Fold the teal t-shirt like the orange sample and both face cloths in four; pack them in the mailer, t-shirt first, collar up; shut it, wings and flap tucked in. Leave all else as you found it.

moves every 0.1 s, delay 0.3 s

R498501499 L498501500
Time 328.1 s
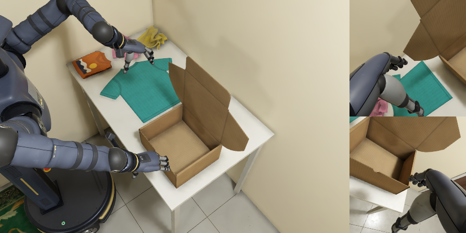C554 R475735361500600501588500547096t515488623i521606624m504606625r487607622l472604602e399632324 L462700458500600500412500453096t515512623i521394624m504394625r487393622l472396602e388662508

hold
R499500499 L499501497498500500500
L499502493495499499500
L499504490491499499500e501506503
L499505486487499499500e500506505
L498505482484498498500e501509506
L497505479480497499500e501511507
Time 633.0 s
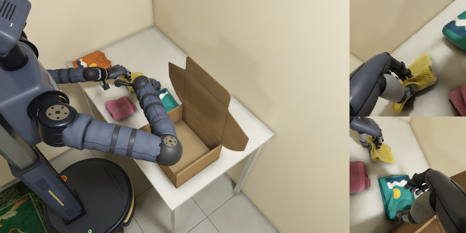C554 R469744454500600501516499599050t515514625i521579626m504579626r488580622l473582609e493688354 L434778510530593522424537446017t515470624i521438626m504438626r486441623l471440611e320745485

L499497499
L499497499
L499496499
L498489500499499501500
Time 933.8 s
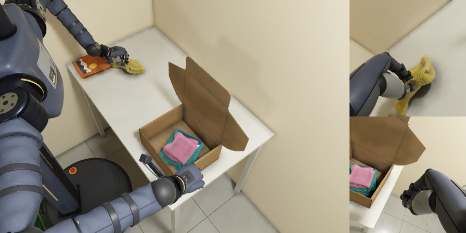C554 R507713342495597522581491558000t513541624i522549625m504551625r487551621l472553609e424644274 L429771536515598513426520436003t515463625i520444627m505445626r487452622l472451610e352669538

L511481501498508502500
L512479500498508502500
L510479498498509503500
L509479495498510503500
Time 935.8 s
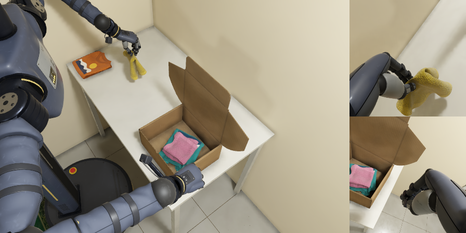C554 R507713342495597522581491558000t513542623i522549625m504551625r487551621l472553609e424644274 L446742524507600501402507482003t517463625i520444627m505446625r487453622l472451610e352651542

L498502500
L497502500
L497502499
hold
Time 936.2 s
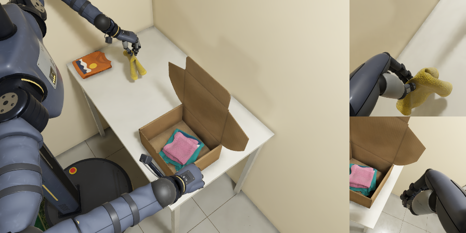C554 R507713342495597522581491558000t513542623i522549625m504551625r487551621l472553609e424644274 L446742524507600501402507481003t517463625i520444627m505446625r487453622l472451610e352651542

hold
hold
hold
hold
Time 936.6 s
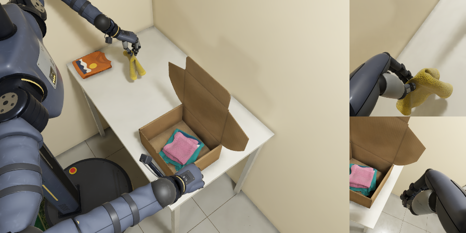C554 R507713342495597522581491558000t513542623i522549625m504551625r487551621l472553609e424644274 L446742524507600501402507481003t517463625i520444627m505446625r487453622l472451610e352651542

hold
hold
hold
hold
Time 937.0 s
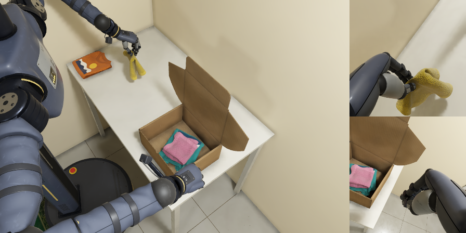C554 R507713342495597522581491558000t513542623i522549625m504551625r487551621l472553609e424644274 L446742524507600501402507481003t517463625i520444627m505446625r487453622l472451610e352651542

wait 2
L501496493500503500500
L503492487500506501500
L505490483501507501500
L506489481501508500500
L507488479500509500500
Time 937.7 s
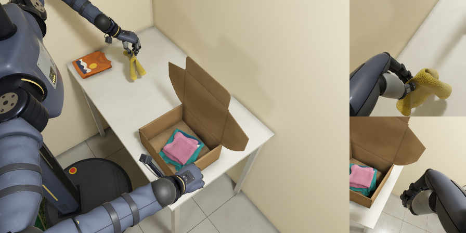C554 R507712342495598522581491558000t513542623i522549625m504551625r487551621l472553609e424644274 L447741522506600500401506484003t517463625i520444627m505446625r487453622l472451610e352651542

L508488479500509501500
L508488478500510501500
L508487476500510500500
L509487474500511500500e520510501
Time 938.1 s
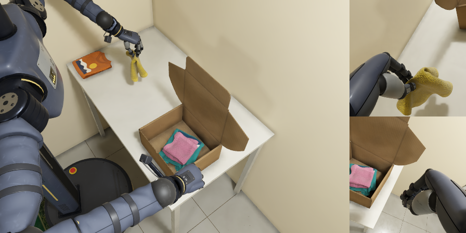C554 R507713342495597522581491558000t513542623i522549625m504551625r487551621l472553609e424644274 L450736516506600500400506495002t517462625i520444627m505446625r487453622l472451610e354652542

L510487472499512501500e522511501
L511487472500512501500
L511488470500511501500
L511488469500510501500
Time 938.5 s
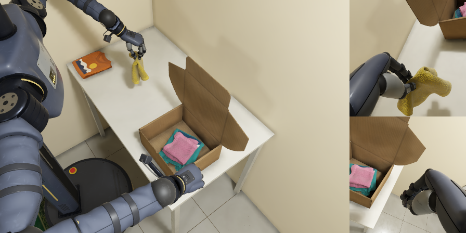C554 R507713342495598522581491558000t513542623i522549625m504551625r487551621l472553609e424645274 L454730505505600500401505511002t518462625i520444627m505447625r487453622l472451610e358654542

L511487468500509501500
L511487466500508500500
L510487464500508500500
L510487464500508501500
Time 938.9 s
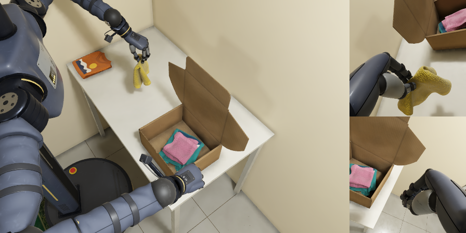C554 R507713342495598522581491558000t513542623i522549625m504551625r487551621l472553609e424644274 L460724491502600499404503529002t518462625i520444627m505447625r487453622l472451610e366659542

L511488463501509501500
L512490462501509501500
L512491462500509501500
L514493463500509500500e543509483
